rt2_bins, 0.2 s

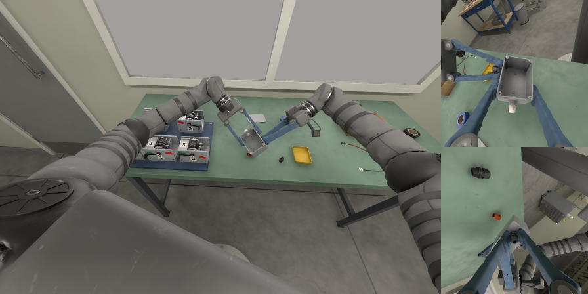R 547 24 113, -56 60 -58, -81 -27 51, 14. L 554 92 92, -18 -76 -62, -56 60 -57, 69. Camera 90 30 571, 58 25 -77, 39 -92 0

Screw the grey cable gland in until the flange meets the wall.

0 127 128 128 71 175 69 238 128 128 128 128 128 128 133
